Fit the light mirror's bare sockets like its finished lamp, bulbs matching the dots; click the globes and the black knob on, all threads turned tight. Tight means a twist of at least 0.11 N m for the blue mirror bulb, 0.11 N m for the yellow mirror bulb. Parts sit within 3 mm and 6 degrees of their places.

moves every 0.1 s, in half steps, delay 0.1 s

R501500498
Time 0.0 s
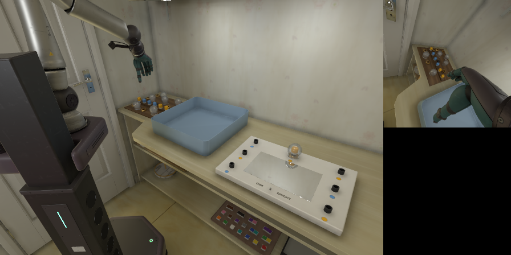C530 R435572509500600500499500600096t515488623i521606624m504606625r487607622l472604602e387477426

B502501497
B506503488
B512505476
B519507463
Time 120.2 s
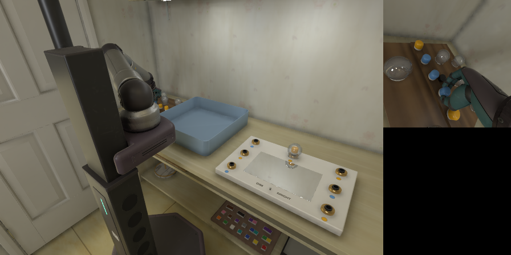C530 R429639588500600500512500599018t515530624i524563626m506564625r490541558l479540553e411540487

R520412481500488500500e521426482
R541400463500478500500r499501499l500501499e551394478
R564402442500472500500
R585420421500468500500
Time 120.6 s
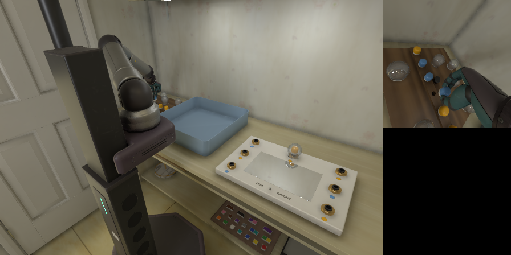C530 R431627586500600500507500600018t515530624i524563626m506564625r490541557l478541552e414529485

R599442408500466500500r500501499
R605462400500466500500e649398466
R607478397500464500500e647420465
R608488395500464500500e638438462
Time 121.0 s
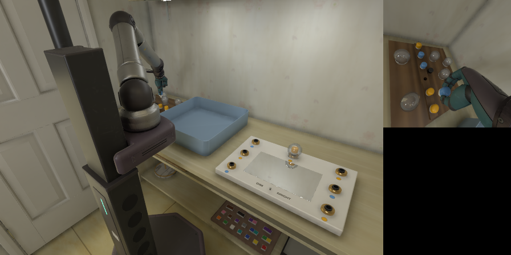C530 R448616571500600500488500599018t515530624i524563626m506564625r490542556l478542551e441505478

R609494393500464500500e624454461
R611496394500464500500e610464462
R613496395500466500500e594474463
R613498395500466500500e583480466
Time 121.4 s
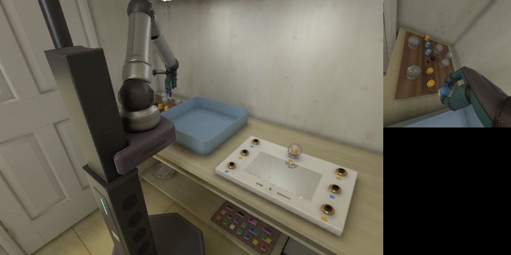C530 R463616557500600500471500596018t515530624i524563626m506564625r490542556l478542551e456499474

R614498394500466500500e575488468
R614498394500466500500e570492472
R614500394500466500500e566498475
R614500394500466500500e564502478
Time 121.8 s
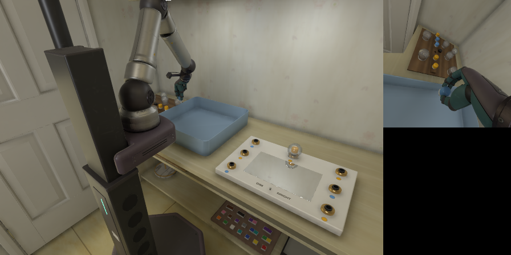C530 R484615538500600500451500587018t515530624i524563626m506564625r490542556l478542551e471496467

R614500394499466502500e563506480
R614498394499466502500e563510482
R614498394500466500500
R614500394498466499500
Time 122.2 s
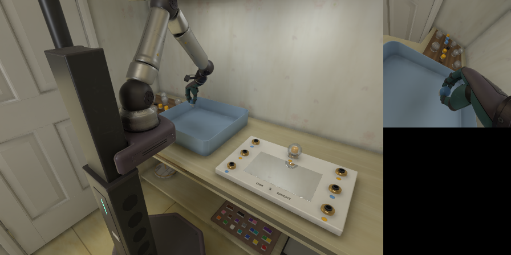C530 R502615522500600501436499577018t515530624i524563626m506564625r490542556l478542551e482497463

R613500395498466499500
R613500395497466501500e567526487
R613500395499466502500e567532487
R614498394500466500500e567534487
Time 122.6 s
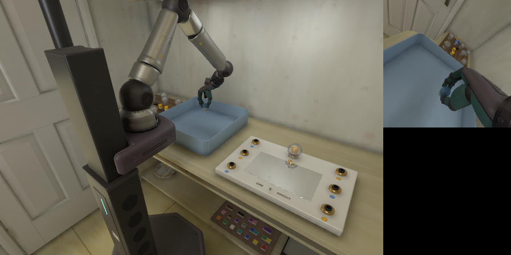C530 R517616507500600500424500565018t515530624i524563626m506564625r490542556l478542551e490500461

R614500394500466500500e569538483
R614498394500466500500e570540481
R613500395500466500500e571546480
R613500395498466499500e570550477
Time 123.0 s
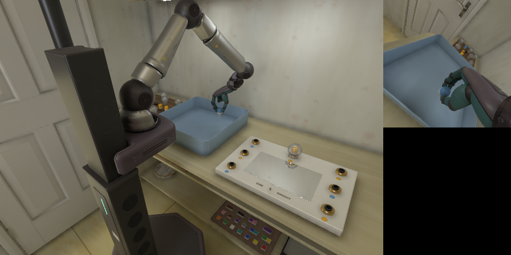C530 R538615489500600501412500547018t515530624i524563626m506564625r490542556l478542551e503507458

R613502395498468499500e572554473
R611506394498468499500e573560472
R610514396500466500500e575570471
R604532402500466500500e577580467
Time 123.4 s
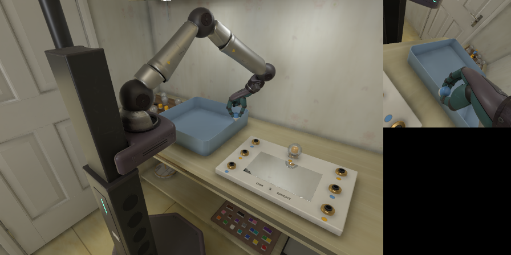C530 R554616474500600500406500533018t515530624i524563626m506564625r490542556l478542551e512513454

R596552409500466500500e581588453
R576566428500472500500e573582447
R549570452498480499500e556570456
R525558475498488499500e535550474
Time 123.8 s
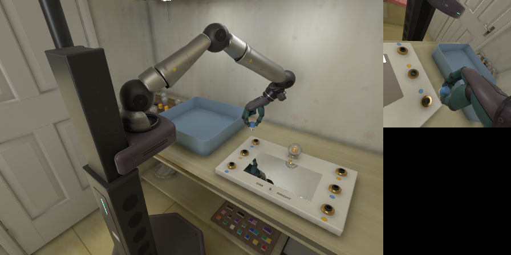C530 R570623460499600500401499515018t515530624i524563626m506564625r490542556l478542551e524526447

R509536489e517530489
Re505514498
hold
R498500499501500498500
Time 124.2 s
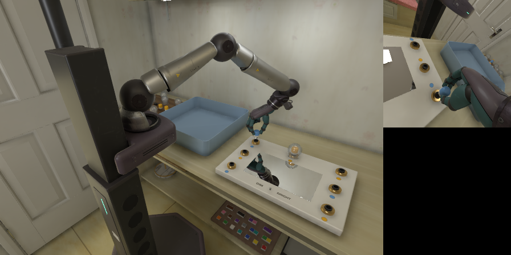C530 R573630457499600500400500510018t515530624i524563626m506564625r490542556l478542551e528532444

hold
hold
hold
Rt502520494i499489496r500501500
hold
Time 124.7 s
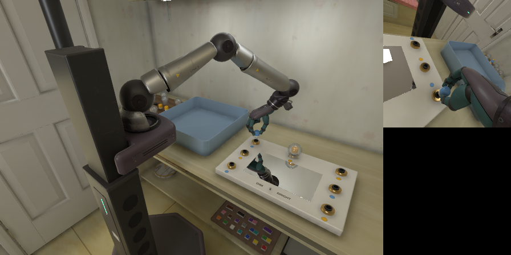C530 R573630457500600500400500510018t515530624i524563626m506564625r490542556l478542551e528532444

R496498500
hold
hold
R497498501
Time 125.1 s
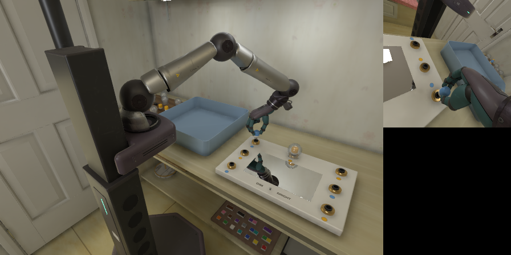C530 R573630457500600500400500510018t515530624i525562625m506563625r490543556l478542551e528532444

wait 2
R500500500
R503504499
R503508499
R500512500
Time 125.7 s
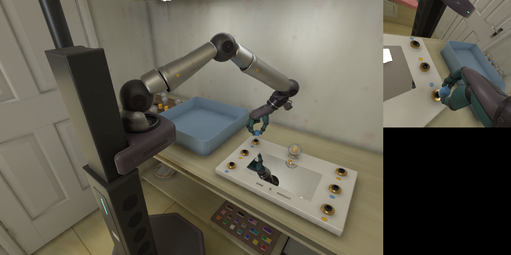C530 R573631457500600500400500510018t515530624i525562625m506563625r490543556l478542551e528532444

R498514499
R498516499
hold
hold
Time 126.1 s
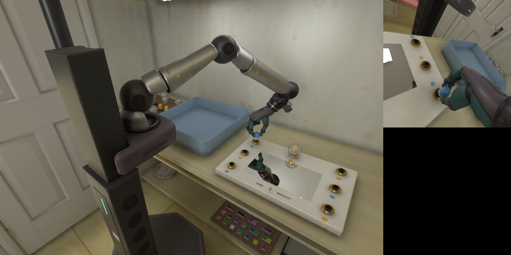C530 R573633457500600500400500510018t515530624i525562625m506563625r490543556l478542551e529534444

hold
hold
R498500499500504500500
R496502500500512500500
R496502500500530500500
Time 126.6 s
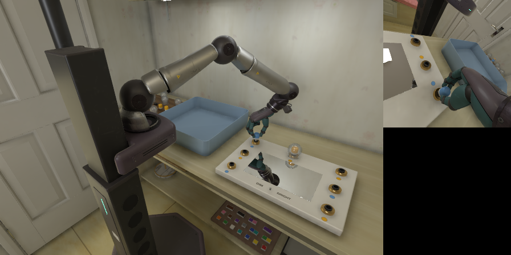C530 R573634457500600500401500512018t514530624i525562625m506564625r490543556l478542551e529534444

R496500500500552500500t504521493i498491497
R496500500500584500500
R496500500500612500500e494454460
R496500500502632501500
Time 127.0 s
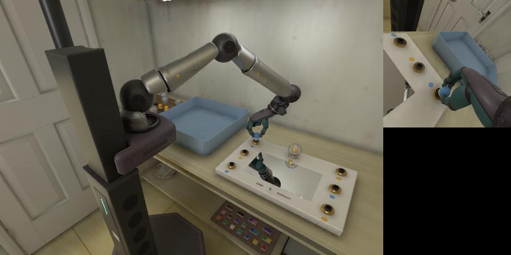C530 R573634457500600500412500548018t515530624i524562625m506563625r490543556l478542551e529530439

R497500501502640501500
R497500501502644501500e468424466
R497500501500646500500
R496500503500646500500
